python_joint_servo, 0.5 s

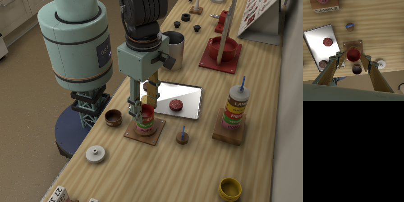R joints 41 31 127 0 22 -25, 481 -387 101, 0 0 -100, -27 -96 0, 64. Torso joints 154. Camera 702 -941 734, -24 66 -71, 94 34 1
arm.servo_j([0.708, 0.539, 2.209, -0.003, 0.392, -0.436])
arm.gripper.move(0.064)
torso.move(0.154)

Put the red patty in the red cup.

arm.servo_j([0.694, 0.500, 2.198, -0.004, 0.443, -0.382])
arm.gripper.move(0.068)
